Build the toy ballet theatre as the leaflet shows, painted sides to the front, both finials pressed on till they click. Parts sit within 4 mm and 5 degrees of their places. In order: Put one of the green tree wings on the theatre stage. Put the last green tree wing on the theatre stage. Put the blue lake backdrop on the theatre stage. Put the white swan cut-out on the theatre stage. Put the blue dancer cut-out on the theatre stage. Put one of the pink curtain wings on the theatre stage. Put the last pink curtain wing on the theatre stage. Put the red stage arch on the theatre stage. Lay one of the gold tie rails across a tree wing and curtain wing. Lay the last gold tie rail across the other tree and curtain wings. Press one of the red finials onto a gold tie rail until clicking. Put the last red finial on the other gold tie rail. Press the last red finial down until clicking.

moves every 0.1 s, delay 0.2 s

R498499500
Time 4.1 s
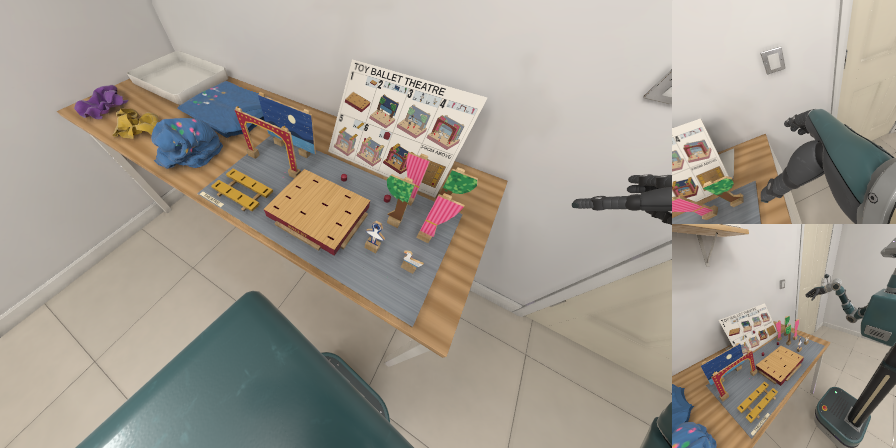C556 R610575314478567571594496533096t515488623i521606624m504606625r487607622l472604602e596608217 E541556

hold
Ri501500500r500489501l500498501
Ri502500500m501500500r500458494l502476507
Rm502500500r502437467l506446496
Rm502500500r503452448l507440467
Ri501500500l505464455
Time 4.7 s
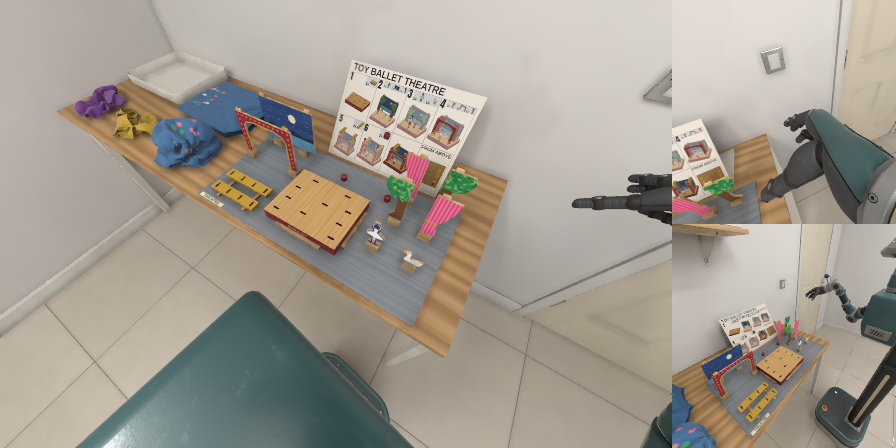C556 R610575314478566571594496533096t515488623i523605624m505606625r488560612l475574609e596608217 E541556

Rl501491467
Rl500501485
Rr500500498l500501496
Rr500500496l500501497 B499503502
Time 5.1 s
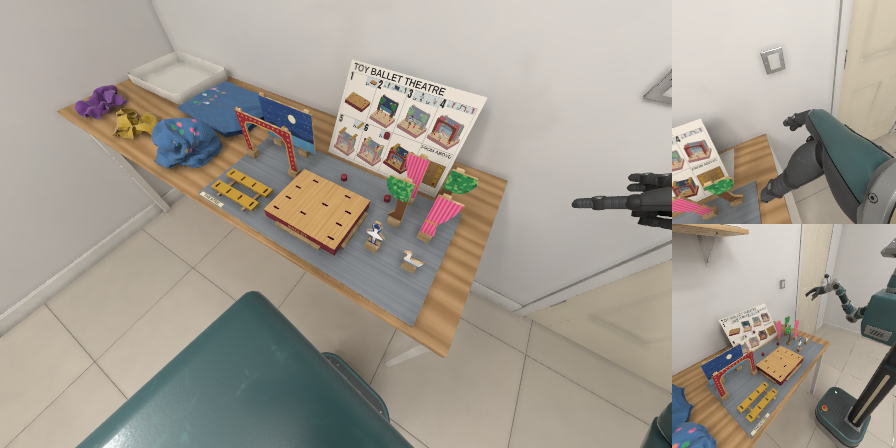C556 R610575314478566571594496533096t515488623i524605624m506606625r490540570l479538562e596608217 E541556

Rr500501497 B497511506
Rr500500498 B494522511
Rr500500499 B491534517
B488543522
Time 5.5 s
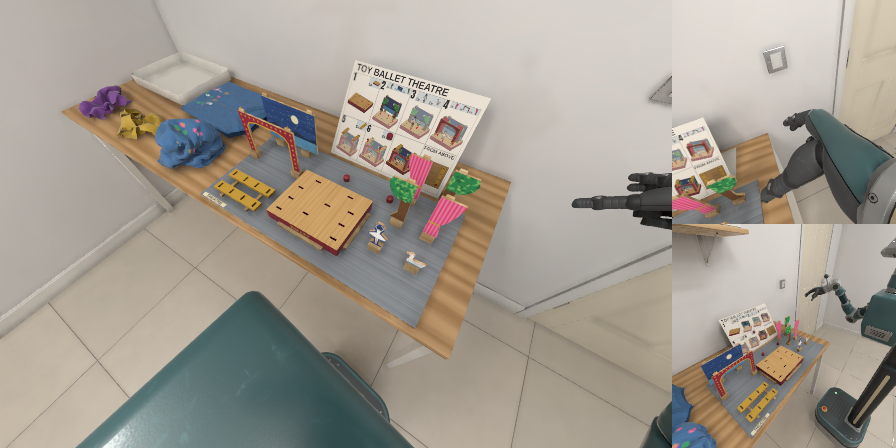C556 R610575314477566571594496533096t515488623i524605624m506606625r490540567l478539560e596608216 E541556

B485551526
B483557529
B482561531
B481563532
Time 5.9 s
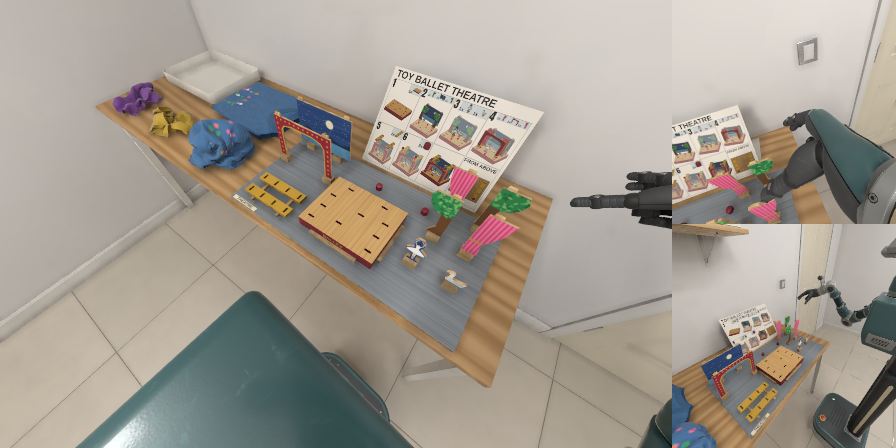C556 R610575314478566571594496534096t515488623i524605624m506606625r490540566l478539559e595608217 E541556

B481564532
B481562532
B483558530
R500500499 B485553528
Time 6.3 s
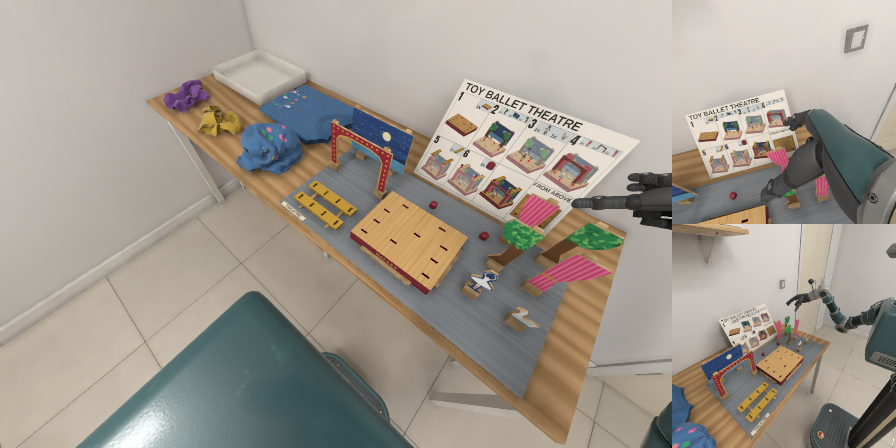C556 R610575313478567571594496533096t515488623i524605624m506606625r490540566l478539559e599608214 E541556

B487546524
B489537519
B492527514
B496517508
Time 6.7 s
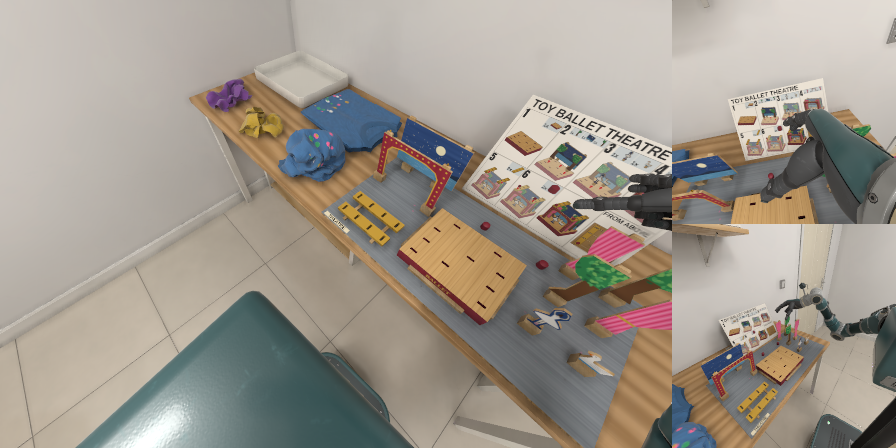C556 R611575313478567571594496533096t515488623i524605624m506606625r490540566l478539559e598608215 E541556

hold
hold
hold
hold
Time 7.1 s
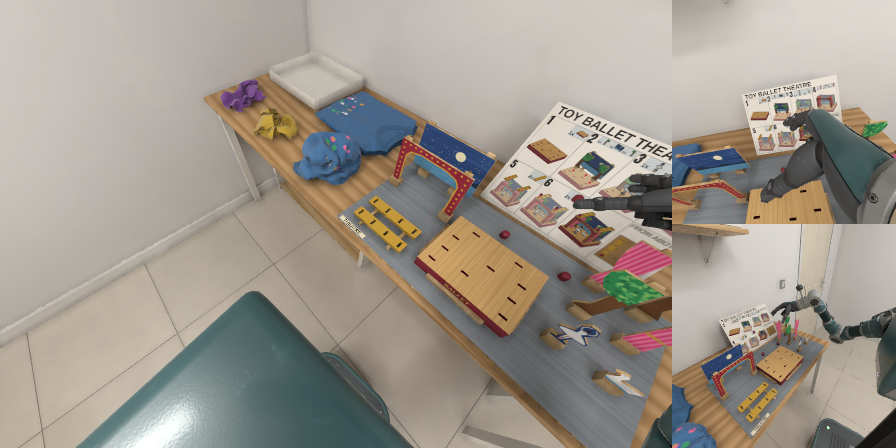C556 R611575313478567571594496533096t515488623i524605624m506606625r490540566l478539559e596609216 E541556

hold
hold
hold
hold
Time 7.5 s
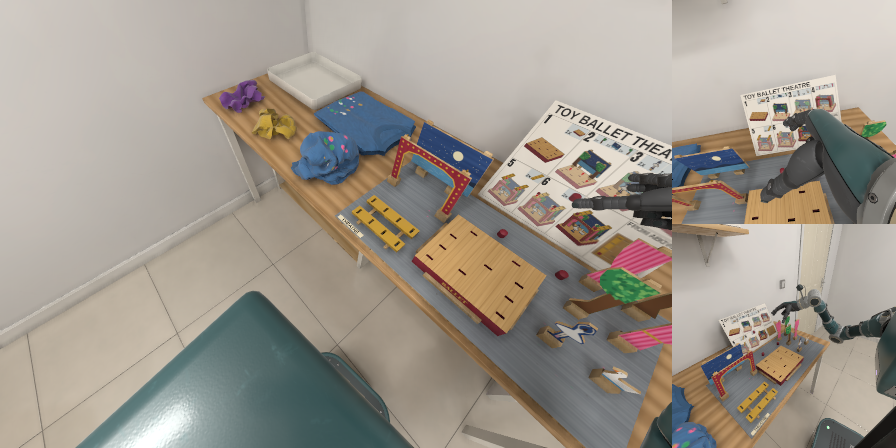C556 R610575314478566571594496533096t515488623i524605624m506606625r490540566l478539559e596608217 E541556

hold
hold
R499501502499498500500
R500504505496496500500
R503507508494494500500e508491500
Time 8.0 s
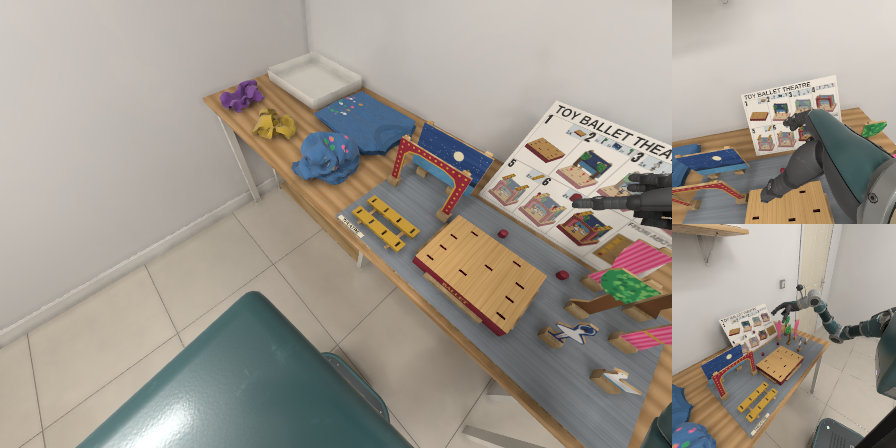C556 R610576314477567571594496534096t515488623i524605624m506606625r490540566l478539559e596608217 E541556

R505510509493492500500e510487499
R508512509491490500500e512484499
R511513509490489501500e514481500
R514513508490488502500e515478500
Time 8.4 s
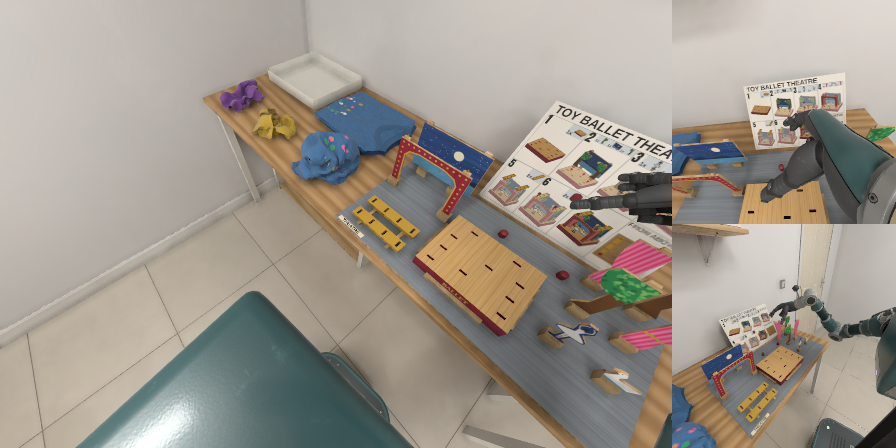C556 R612579317470573562590500543096t515488623i524605624m506606625r490540566l478539559e600603217 E541556

R518512506490487503500e516475498
R523509502491488503500e516472497
R529506497493489504500e515471495
R533502493496490505500e514470494
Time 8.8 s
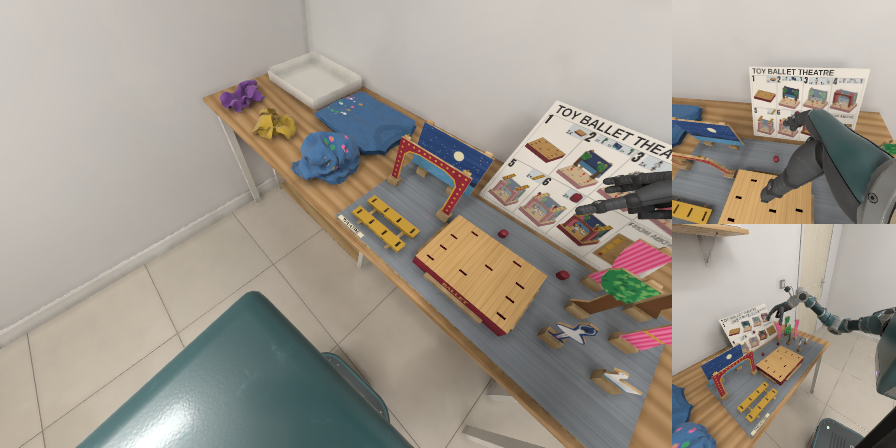C556 R619585319458580543580511559096t515488623i524605624m506606625r490540566l478539559e606592217 E541556

R538497489498492506500e514467493
R542491484501495506500e513467492
R545485480504497506500e510470491
R547481476507499506500e509470491
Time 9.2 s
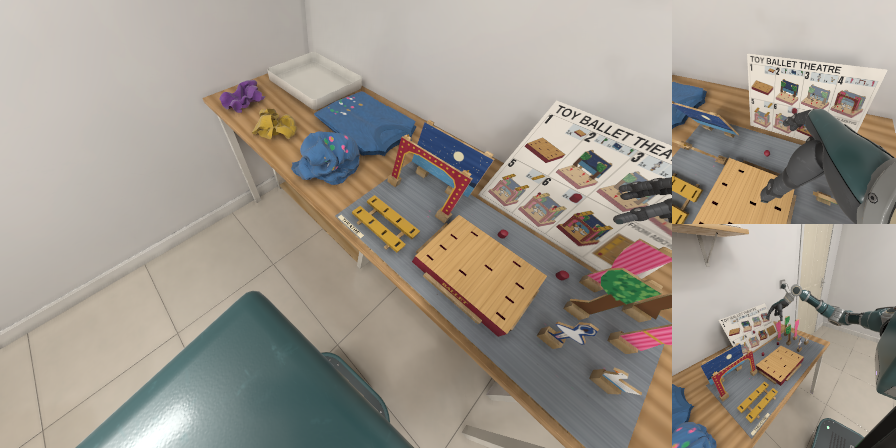C556 R637585314445577532569521569096t515488623i524605624m506606625r490540566l478539559e612579214 E541556

R549477472509501504500e507470488
R549474469510504503500e505472488
R546472467511506501500e504476488
R543473466512506500500e502479489
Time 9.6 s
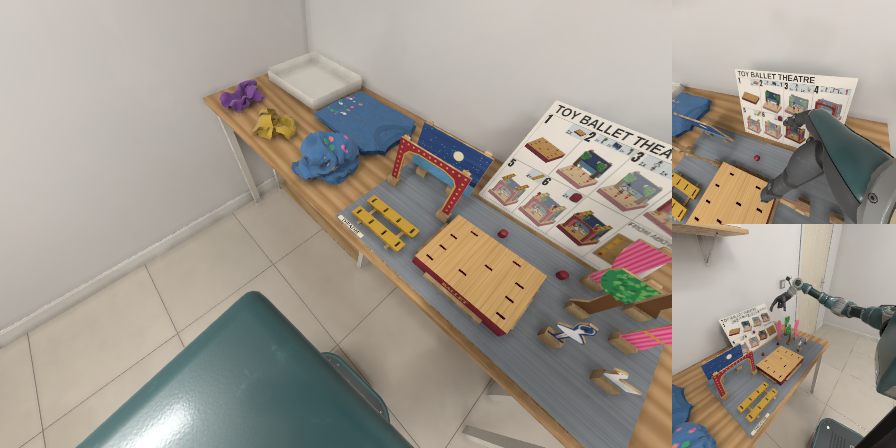C556 R655577305440569540568518571096t515488623i524605624m506606625r490540566l478539559e615566209 E541556

R539474465512507499500e503481490
R534476467511507499500e501485492
R527480471509506498500e501488495
R521484477507505498500e500489497
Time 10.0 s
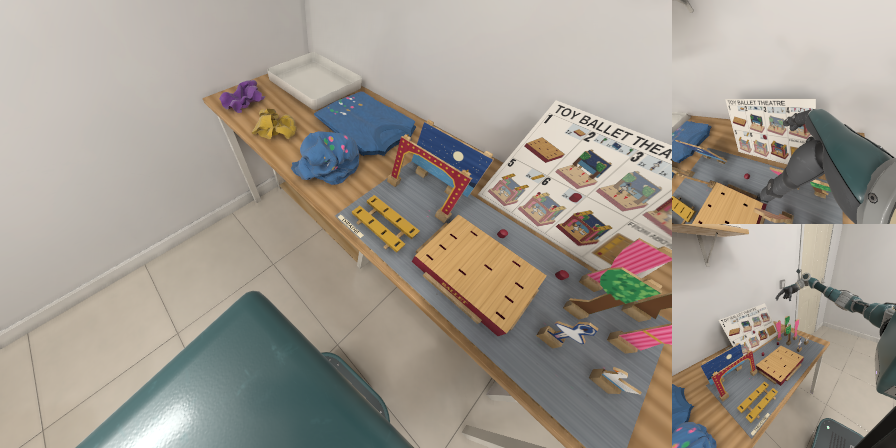C556 R674566291444561557575506566096t515488623i524605624m506606625r490540566l478539559e616558204 E541556

R513488483505504499500
R506492490503503499500
hold
R498499499
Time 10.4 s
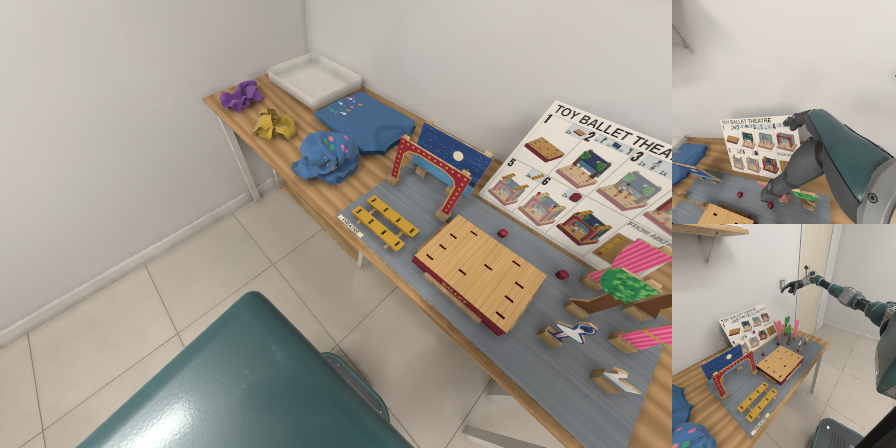C556 R683559282450556566579499561096t515488623i524605624m506606625r490540566l478539559e616555201 E541556

hold
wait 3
R495499500
hold
R496498499
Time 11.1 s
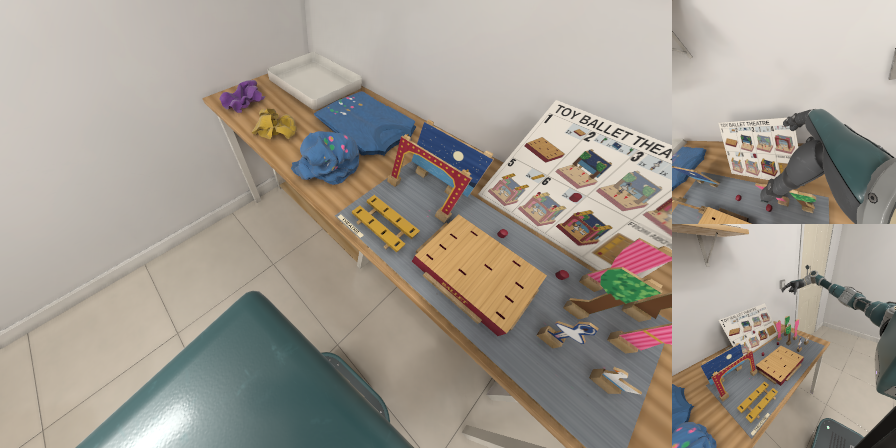C556 R684559281450556567579498561096t515488623i524605624m506606625r490540566l478539559e616555201 E541556

hold
R497499500
hold
R497502500
R497507500e501506504
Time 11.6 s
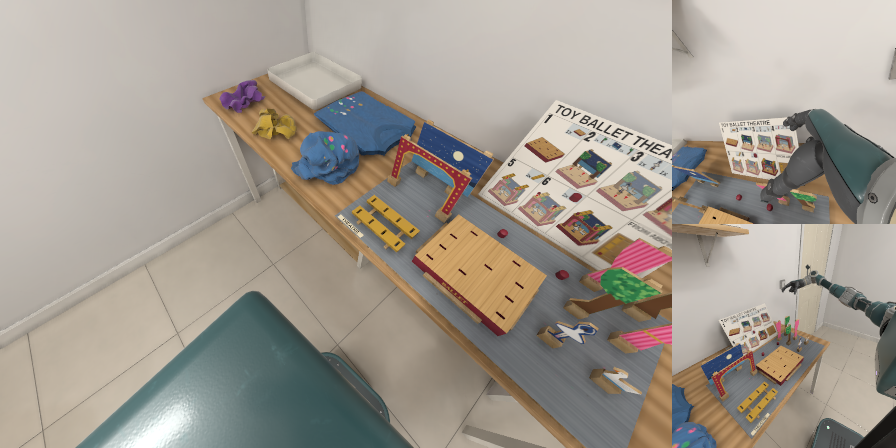C556 R683559281450556567579498561096t515488623i524605624m506606625r490540566l478539559e616555200 E541556

R498513500e500512504
R498520500e501517504
R497522500e501521503
R497520499e501521503
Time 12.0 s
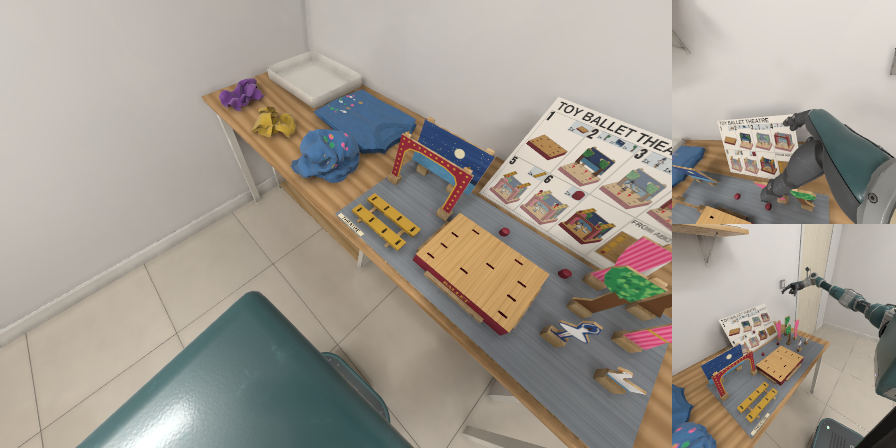C556 R683560281450556566579498561096t515488623i524605624m506606625r490540566l478539559e616556200 E541556

R497519499e501520503
R497519500e501520504
R498521500e500521504
R498520500e500520504
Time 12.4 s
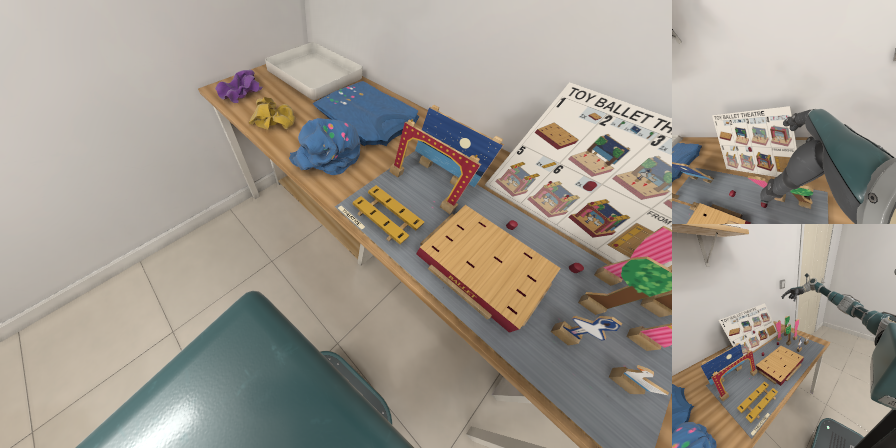C556 R683560281450556567579498561096t515488623i524605624m506606625r490540566l478539559e616556200 E541556

R497520500e501521504
R497519500e501520504
R497518500e501519504
R498518499e501519504
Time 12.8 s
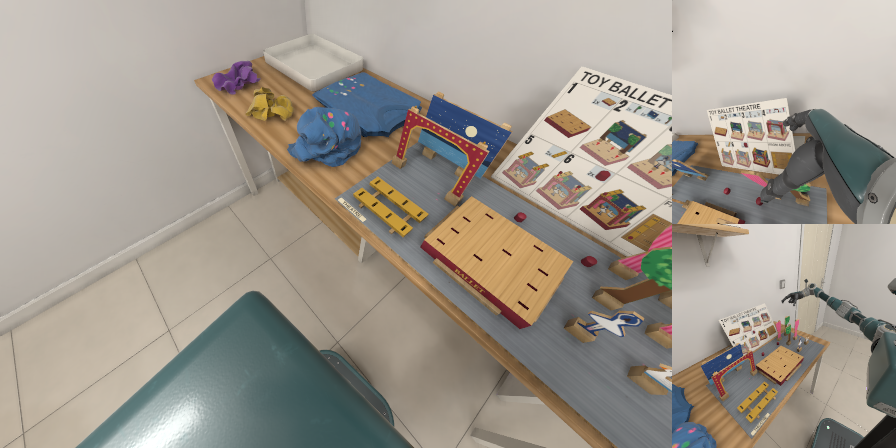C556 R683561281450556566579498561096t515488623i524605624m506606625r490540566l478539559e616555200 E541556

R498521499e501521504
R498519500e500520504
R497514500e501517505
R497507500e501510504
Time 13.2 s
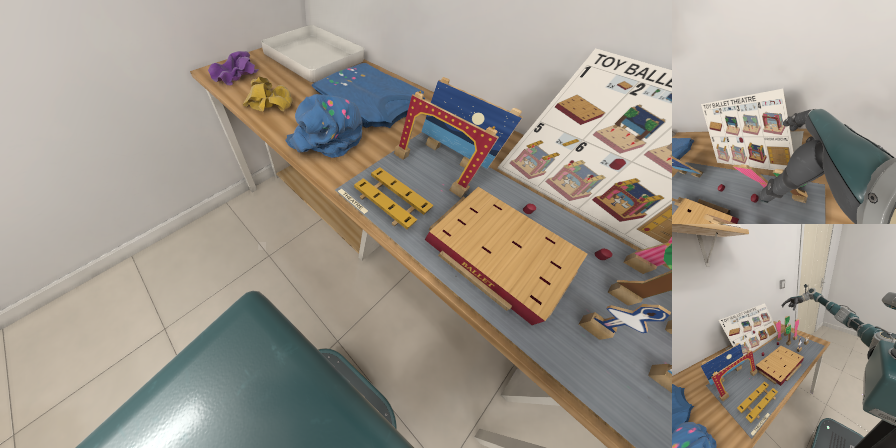C556 R683561281450556567579498561096t515488623i524605624m506606625r490540566l478539559e616555200 E541556

Re500504503
hold
hold
hold
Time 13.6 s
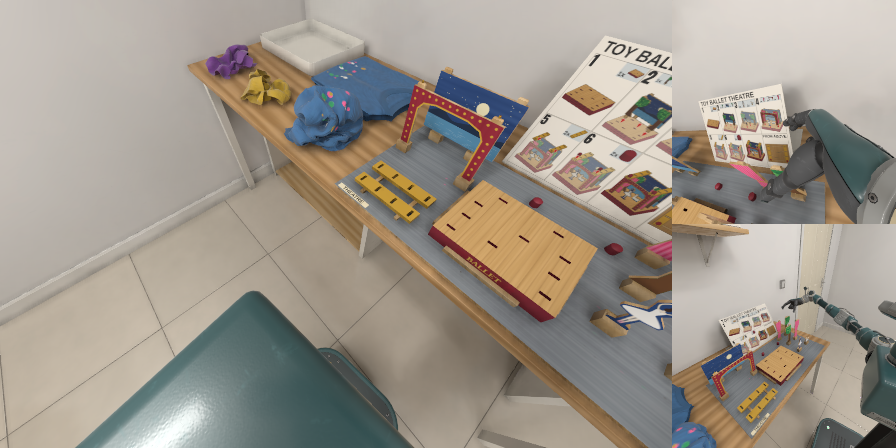C556 R683558281450556567579498561096t515488623i524605624m506606625r490540566l478539559e616555200 E541556

hold
E491497
E468491
E436482
E403473
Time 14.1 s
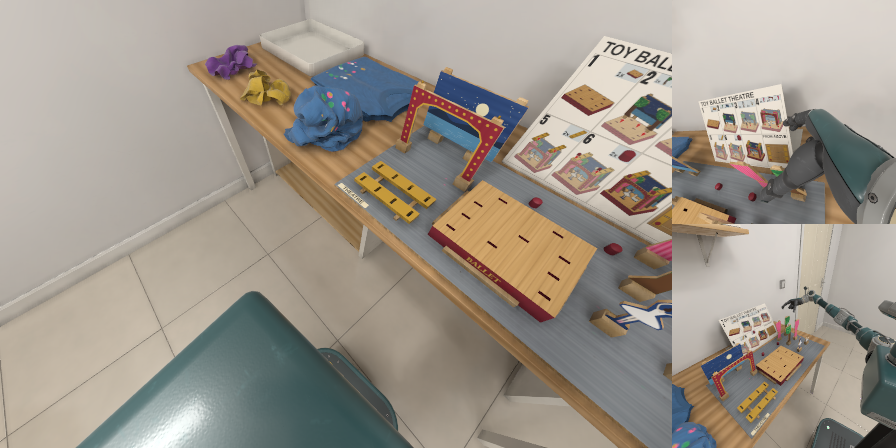C556 R682559285449556566578498562096t515488623i524605624m506606625r490540566l478539559e616555202 E540556

E377465
E362461
R498499499 E362461
E375465
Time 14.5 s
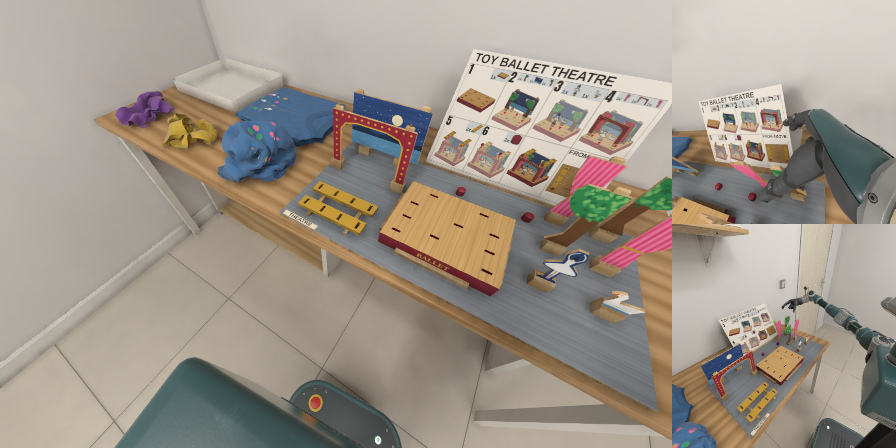C548 R636562362424556534540498592096t515488623i524605624m506606625r490540566l478539559e617558259 E512548

E402472
E437482
hold
hold
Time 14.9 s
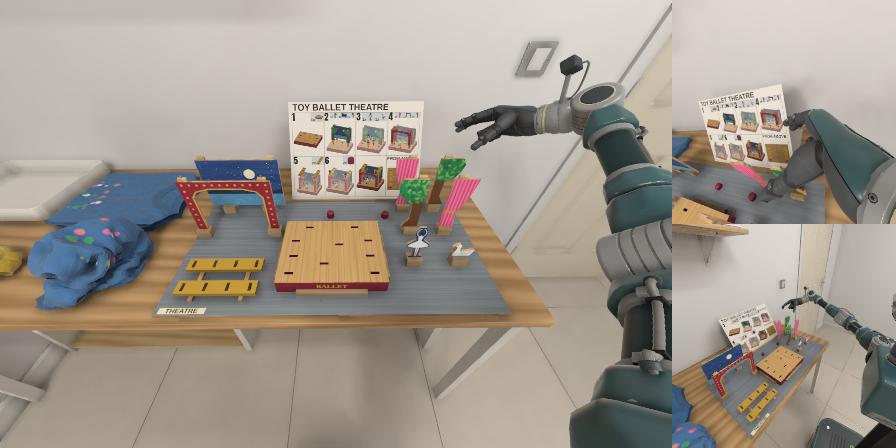C541 R567564406417556499497498600096t515488623i524605624m506606625r490540566l478539559e593560304 E487541

hold
hold
hold
hold
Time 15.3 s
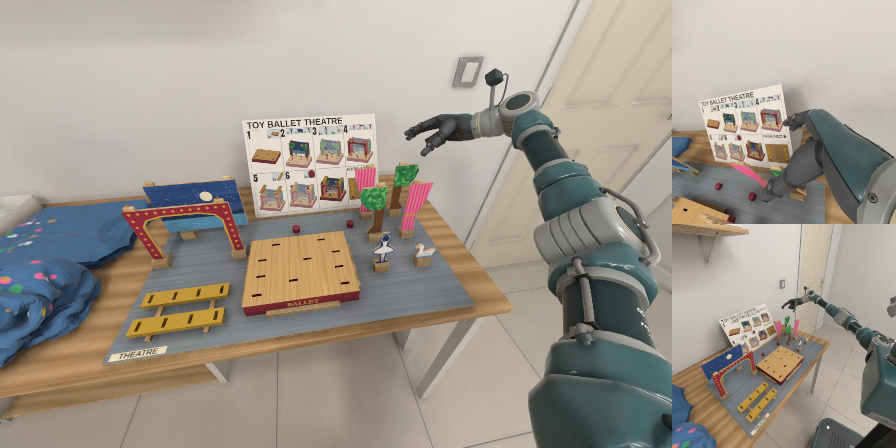C540 R554564410417556493490498599096t515488623i524605624m506606625r490540566l478539559e588561311 E483540

R498506497t500502500i500496501m500498500
R497514497t500507501i500490501m500493500
R496524496500499501500t500512501i500486501m500488500
R496529496t500514501i500488500m500488500
R497529496501500501500t500512500i500489500m500488500
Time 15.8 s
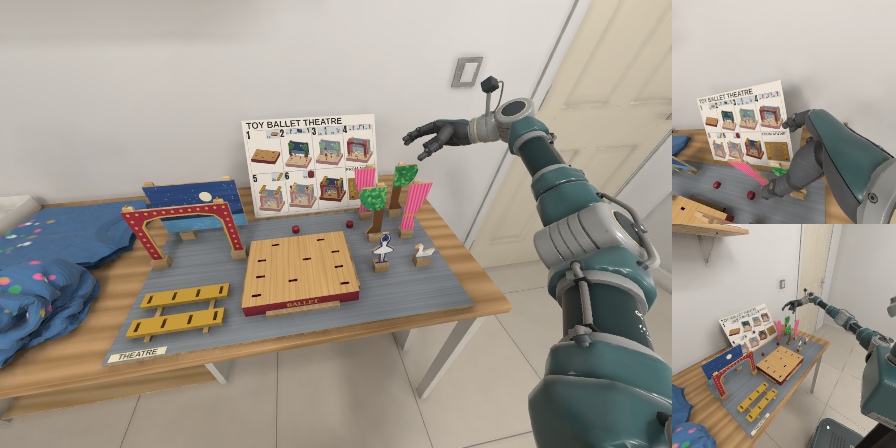C540 R553570410417555492489498599087t515495624i524595626m506599625r490540566l478539559e589564310 E483540

R498524497t500511500i500489500m500488500
R498517497t500513500i500489500m500488500
R498512498t500512500i500489500m500488500
R499506498t500510500i500488500m500488500
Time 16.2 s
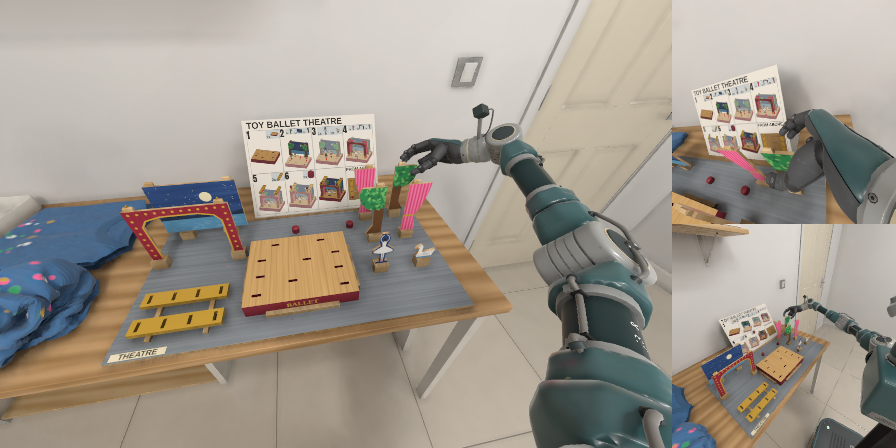C540 R552582409417555493489497599051t515514625i524578626m506581625r490540566l478539559e591570308 E483540

Rt500509500i500494500m500488500
Rt500508500i500495500m500495500
Rt500503500i500495500m500495500
Rt500504500i500494500m500495500
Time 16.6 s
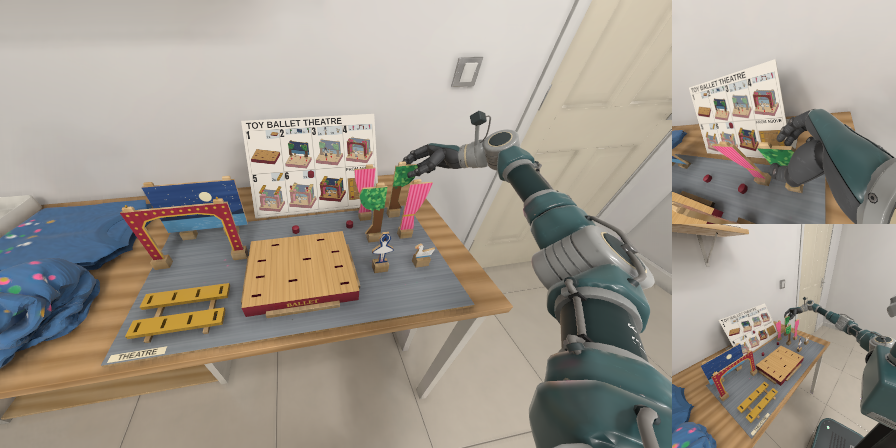C540 R552583409417555493489497599029t515524625i524569626m506569625r490540566l478539559e591571307 E483540

Rt500504500i500494500m500495500
Rt500505500i500494500m500495500
Rt500505500i500494500m500495500
Rt500505500i500493500m500495500
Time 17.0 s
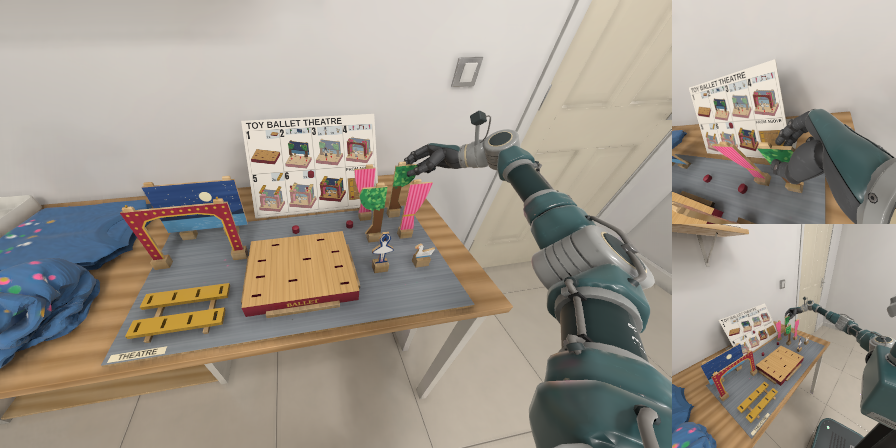C540 R552583409417555493489497599019t515528625i524562626m506563626r490540566l478539559e591571307 E483540

Rt500505500i500493500m500494500
Rt500505500i500493500m500494500
Rt500505500m500494500
Rt500506500m500494500
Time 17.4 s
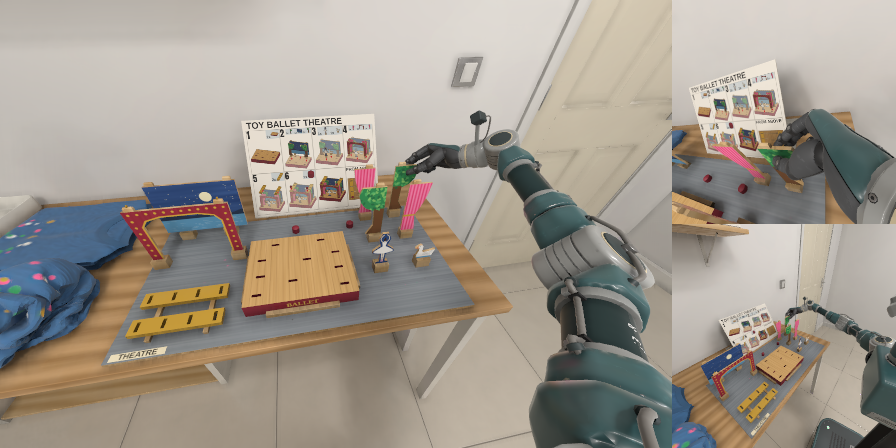C540 R552583409417555493489497599006t515534625i524554626m506556626r490540566l478539559e591571307 E483540

Rt500505498i499495498m500499499r500500499
Rt500509496i498493497m500498497r500500497l501500498
Rt501513495i498492497m500496497
Rt501512496r500500497l501500497
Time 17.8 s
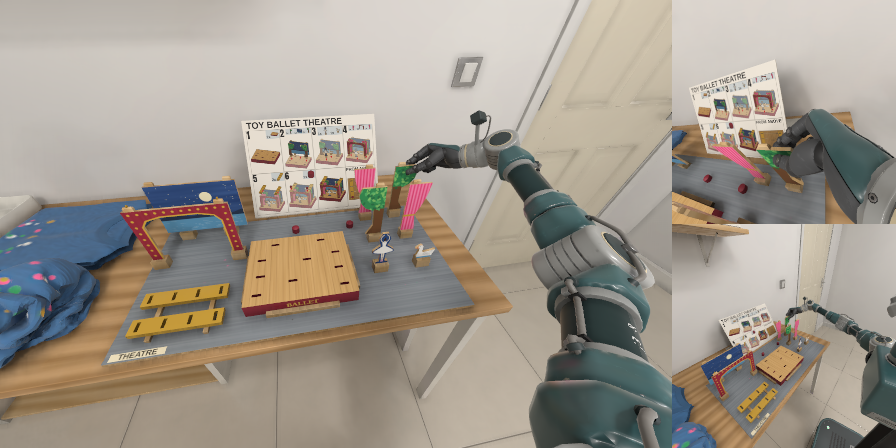C540 R552583409417555493489497599003t515535625i524552626m506554625r490540565l479539559e591571307 E483540

Rr500500497
Rr500500497l501500498
Rm499497498r500500497l500500498
hold
Rr500500497l500500498
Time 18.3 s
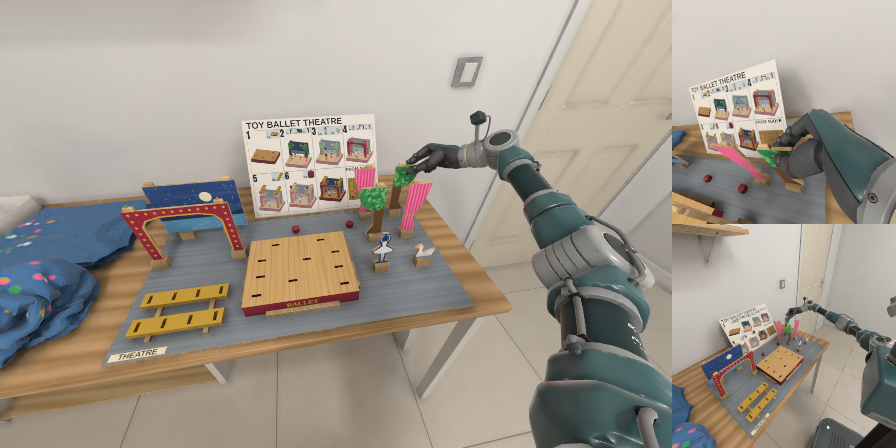C540 R552583409417555493489497599002t515536624i525552626m506553625r490540560l479539555e591571307 E483540

hold
Rt502512496r500501498l500501498
hold
R499498499
Rr499501499l500501499
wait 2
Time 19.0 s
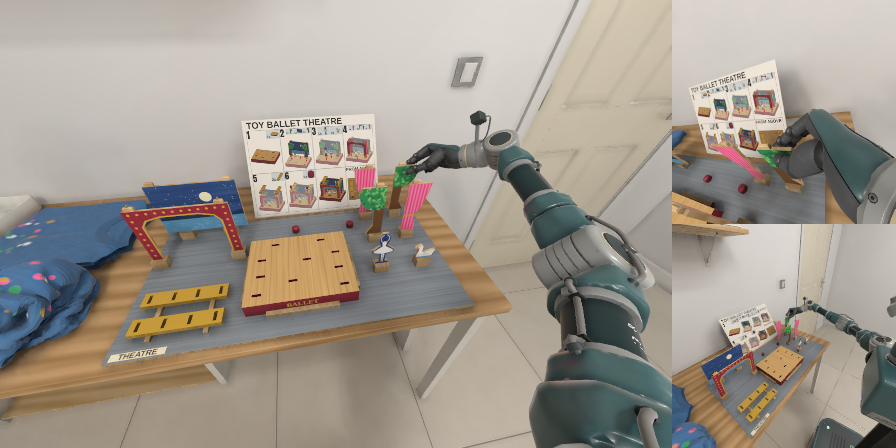C540 R552583410417555493489497599002t515536624i525552626m506553625r491541557l479541552e590571308 E483540

R499490498m500497499r500502499l500501499
R499481498
R498478497
R496481495
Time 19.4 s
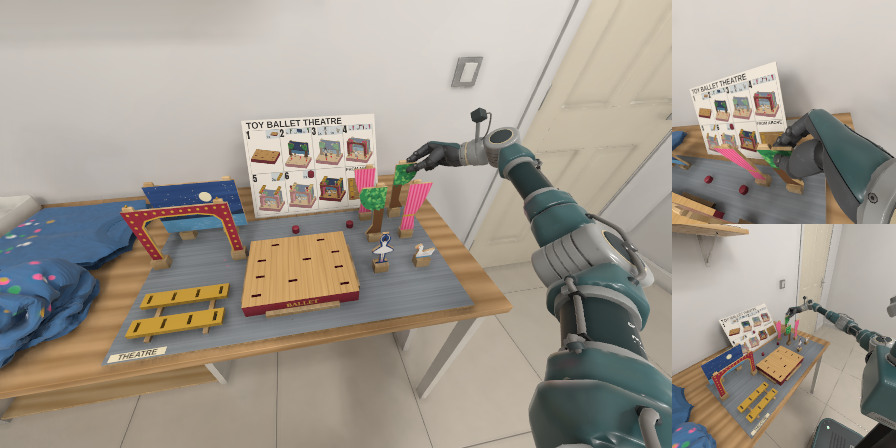C540 R552579410417555493489497599002t515536624i525552626m506553625r490543556l478542551e590569308 E483540

R487485490
R475489484e513500488
R465493477e517501485
R458495472e517501484
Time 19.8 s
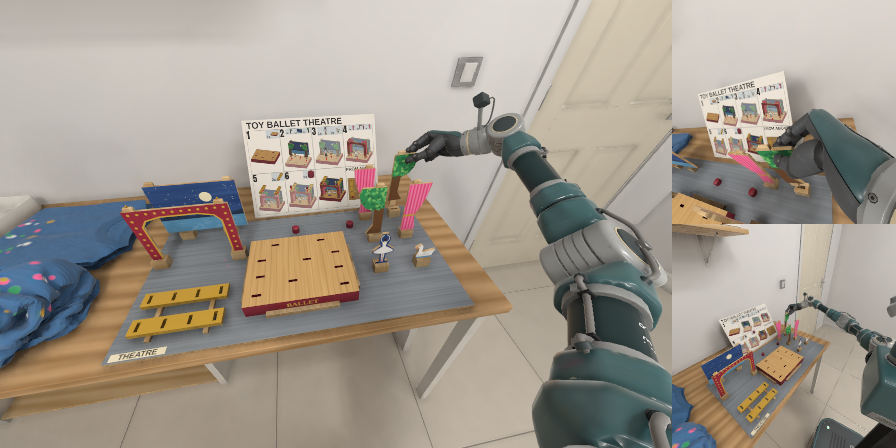C540 R547573406417555493489497599002t515536624i525552626m506554625r490543556l478542551e594568305 E483540

R455497470e513501488
R455497471e510500489
R455498471e507497493
R454498471
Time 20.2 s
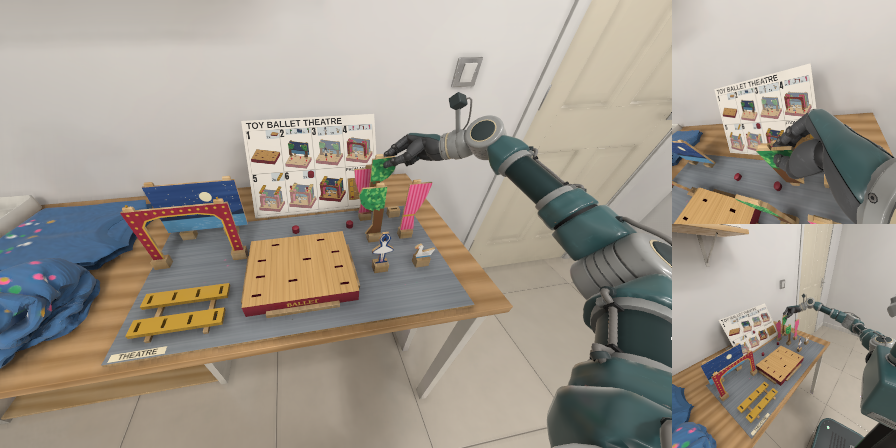C540 R528572395417555493489497599002t515536624i525552626m506554625r490543556l478542551e600568299 E483540

R454498471
R455499471
R455499471
R455498471
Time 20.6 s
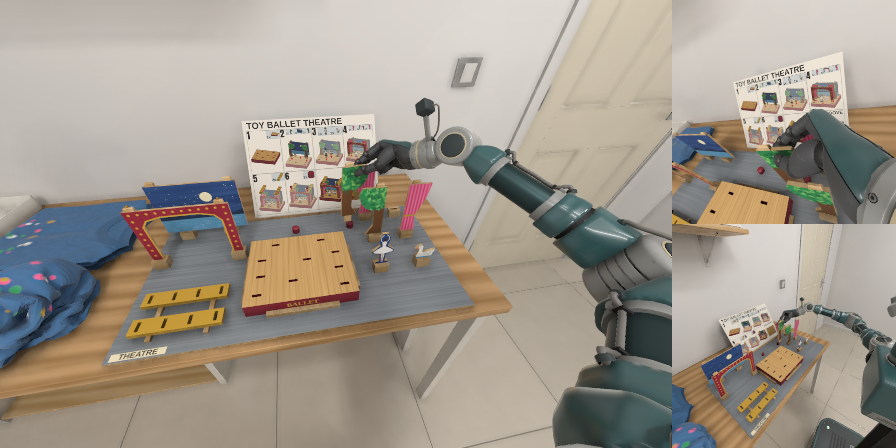C540 R509571383417555493489497599002t515536624i525552626m506554625r490543556l478542551e601567298 E483540

R454498471
R454498471
R455499471e487499513
R455499471i497492497e484500515
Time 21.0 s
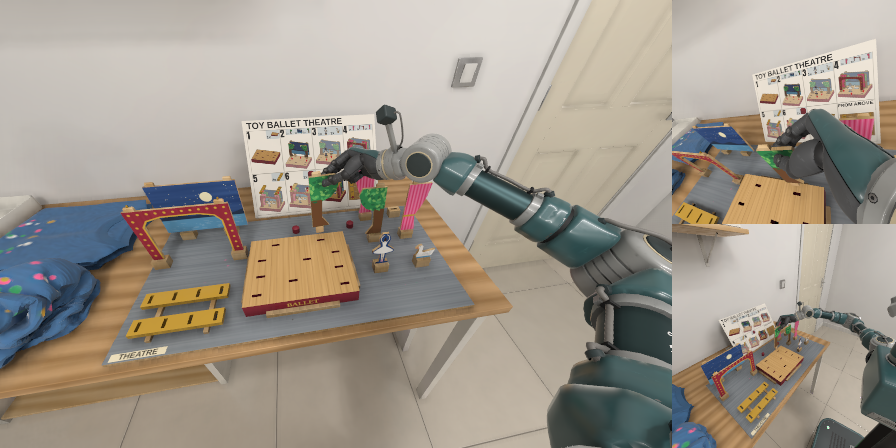C540 R490571371417555493489497599002t515536624i525552626m506554625r490543556l478542551e598567302 E483540

R455499471e478502518
R456499472e475504519
R461500475e476505517
R468501479e479504514
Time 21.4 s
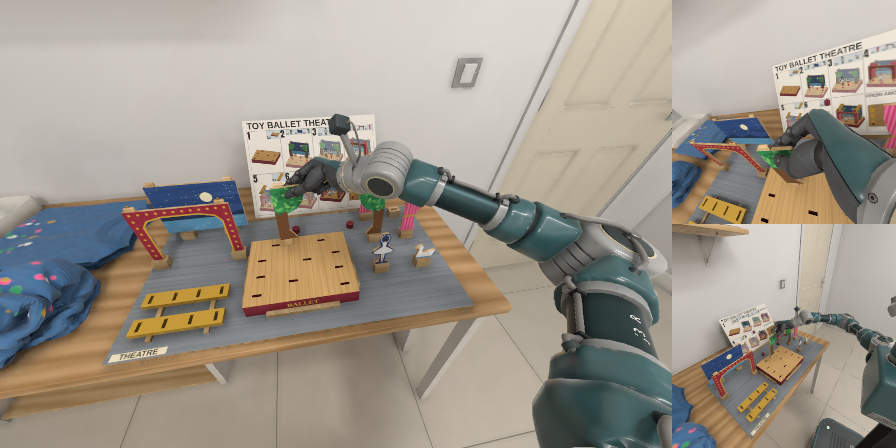C540 R471571359417555493489497599002t515536624i524552626m506554625r490543556l478542551e589567310 E483540

R478502484
R486502490
R493501495
hold
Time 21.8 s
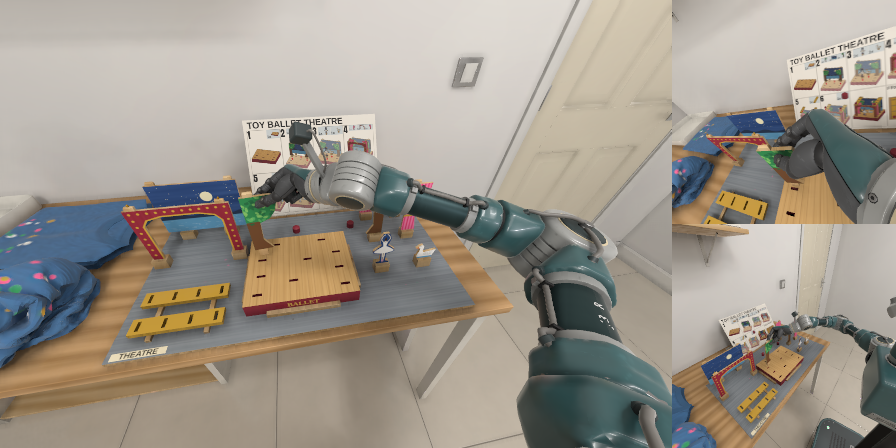C540 R461571352417555493489497599002t515536624i524552626m506554625r490543556l478542551e582569314 E483540

hold
hold
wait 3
R499501499
hold
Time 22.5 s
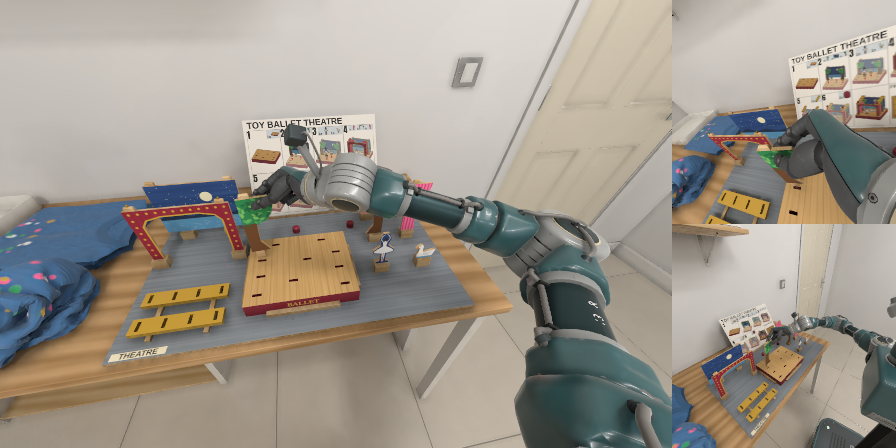C540 R460571352417555492489497599002t515536624i524552626m506554625r490543556l478542551e581569315 E483540

hold
hold
R500500498499502500500
R500501498499504500500
R499502498499504500500
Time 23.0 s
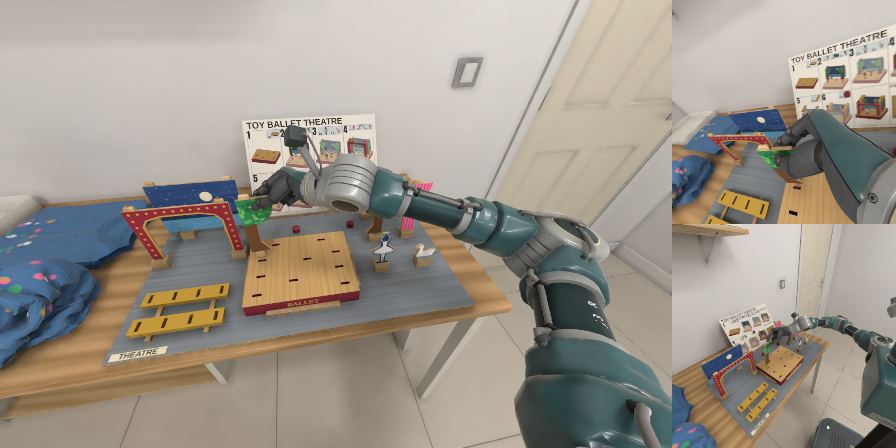C540 R460572353416554493489497599002t515536624i524552626m506554625r490543556l478542551e581569315 E483540

R499502499498504500500
R499502499498504500500
R500502499499504500500
hold
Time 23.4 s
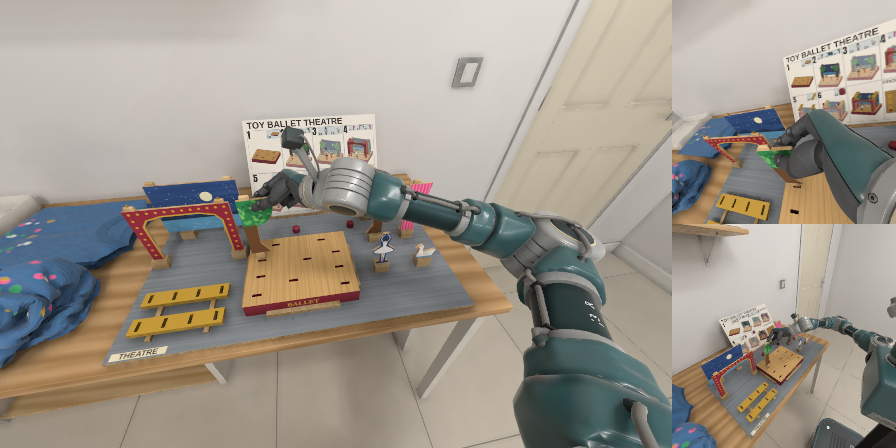C540 R460573353416554496496500600002t515536624i524552626m506554625r490543556l478542551e580570315 E483540

R499500498500501500500
hold
Rt504511496
hold
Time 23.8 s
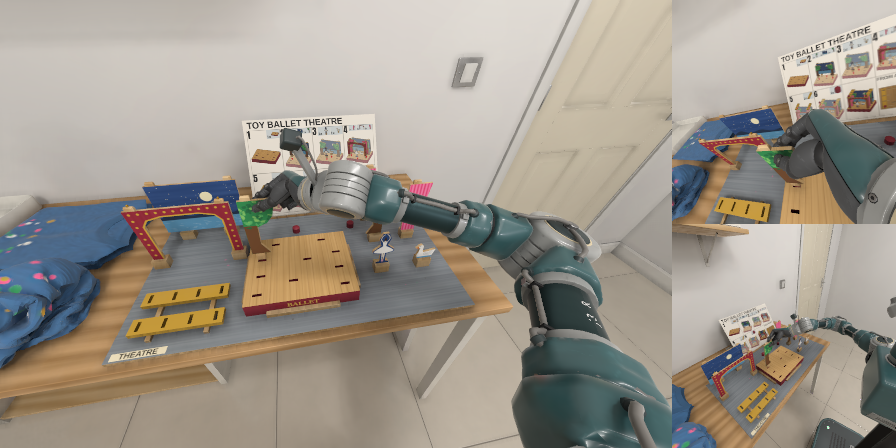C540 R460573353416554499499501600002t515536624i524552626m506554625r490543556l478542551e580570315 E483540

hold
hold
R500500499500499500500
R500502499
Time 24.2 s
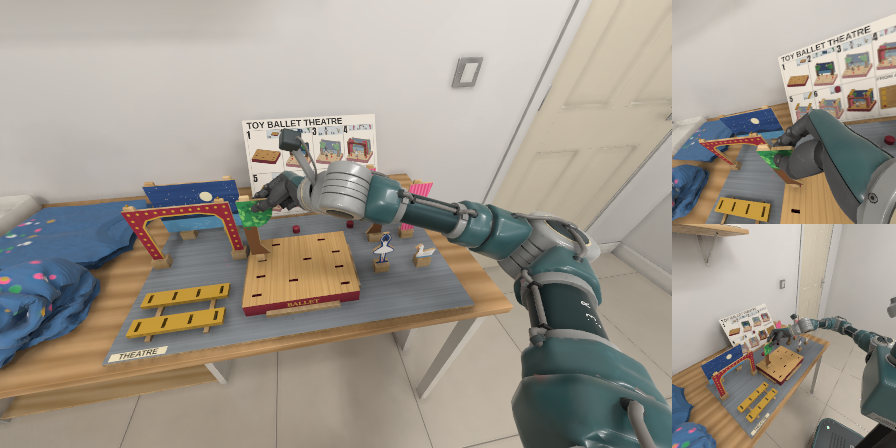C540 R460573353416554499499501600002t515536624i524552626m506554625r490543556l478542551e580570315 E483540

R500504499
R499505499
R499504499
R499505499
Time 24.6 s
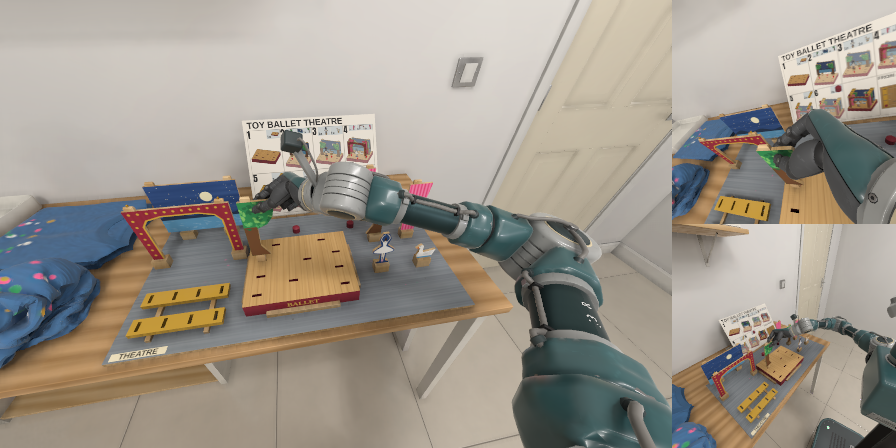C540 R460574353416554498498501600002t516536624i524552626m506554625r490543556l478542551e580571315 E483540

R499507499t501511497
R499500499500500500500
Rt498511497
hold
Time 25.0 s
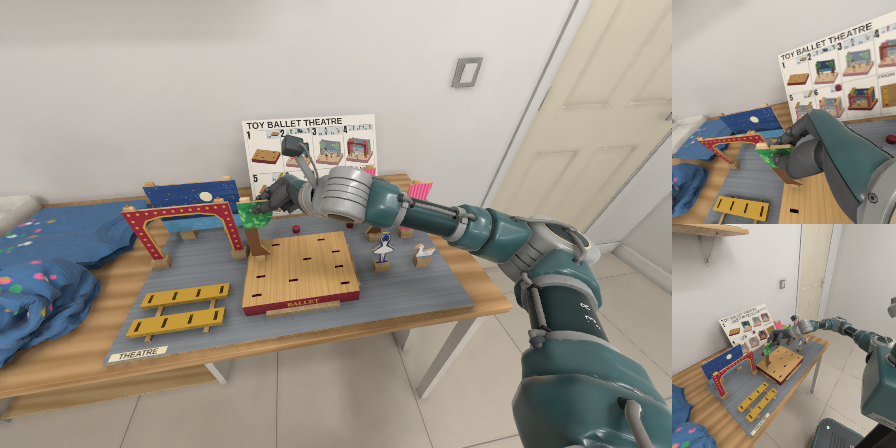C540 R460576353416554498498500600002t518536624i524552626m506554625r490543556l478542551e580572315 E483540

hold
hold
hold
hold
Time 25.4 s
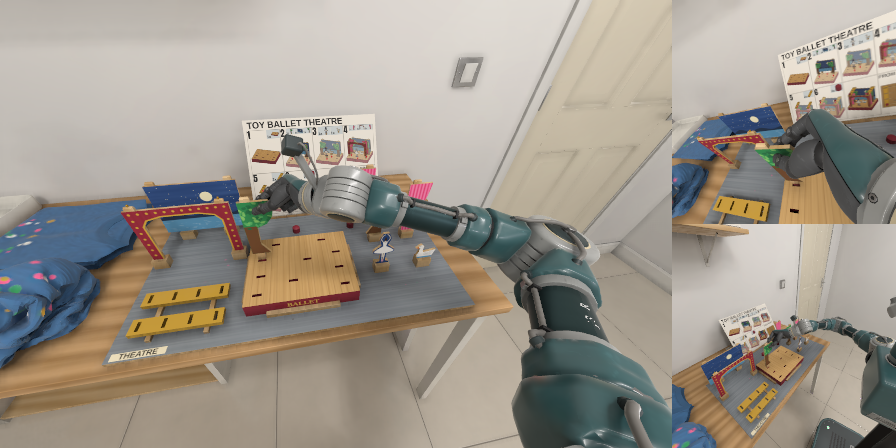C540 R460575353416554498498500600002t517536624i524552626m506554625r490543556l478542551e580572315 E483540

R500498499499499499500
R500497499
R500497499499499500500
R499498498498499501500
R499499499
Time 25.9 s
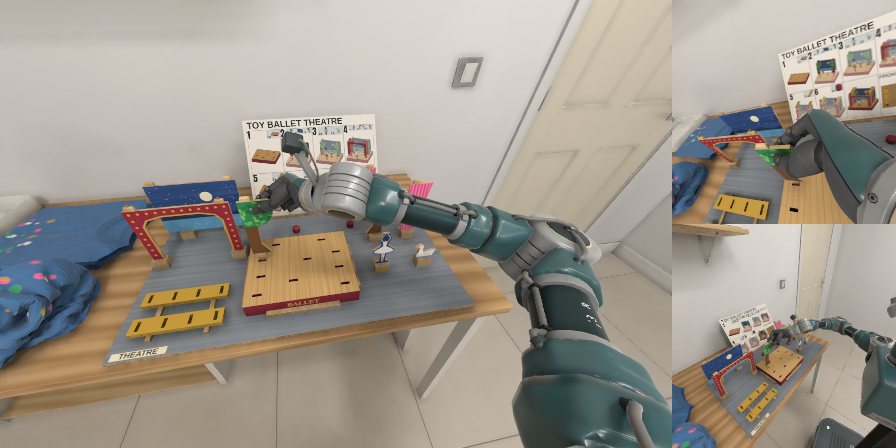C540 R461575353416554496496502600002t517536624i524552626m506554625r490543556l478542551e580571315 E483540

hold
Rt498511496
hold
hold
